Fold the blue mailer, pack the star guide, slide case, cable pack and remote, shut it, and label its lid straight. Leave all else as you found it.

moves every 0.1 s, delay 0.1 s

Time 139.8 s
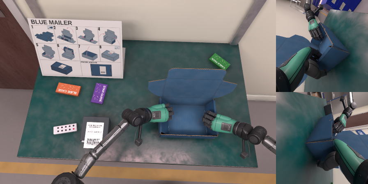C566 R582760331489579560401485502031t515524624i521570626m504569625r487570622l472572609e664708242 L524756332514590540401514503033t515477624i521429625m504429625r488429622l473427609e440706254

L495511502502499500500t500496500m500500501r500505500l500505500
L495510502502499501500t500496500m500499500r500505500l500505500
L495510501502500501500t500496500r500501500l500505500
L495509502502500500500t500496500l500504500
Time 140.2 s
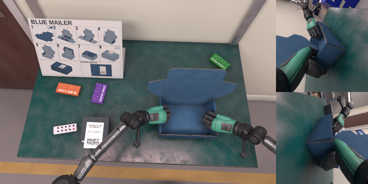C566 R582760331489579560401485502031t515524624i521570626m504569625r487570622l472572609e664708242 L523759332514589544401514503030t515473624i521427625m504430625r487432622l473433609e439707252

L495508502502499500500t500496500l500499500
L494508502502499500500t500496500
L495508501503499500500t500496500
L496507501505499500500t500496500r500501500l500501500e495497495
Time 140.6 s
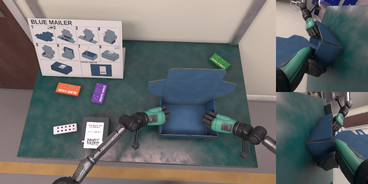C566 R582760331489579560401485502031t515524624i521570626m504569625r487570622l472572609e664708242 L521760332515587548401515504025t515468624i521427625m504430625r487431622l472430609e438707250

L497507501506498501500t500496500l501501500e494497494
L497506501507498501500t500496500l501501500
L498506501507498500500t500496500l501501500
L498505501507498500500t500496500m501500500r501502499
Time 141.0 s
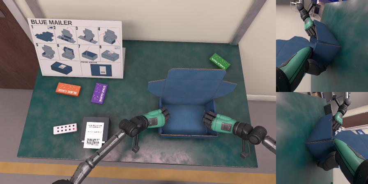C566 R582760331489579560401485502031t515524624i521570626m504569625r487570622l472572609e664708242 L521761332514581557401514504021t515464624i521427625m504429625r487429622l471429610e436707248

L498505500507498500500t500496500
L498505500506499500500t500496500
L498505500504499500500t500496500m499500500r500501500l502501499
Lt500497499i500502500m499501500
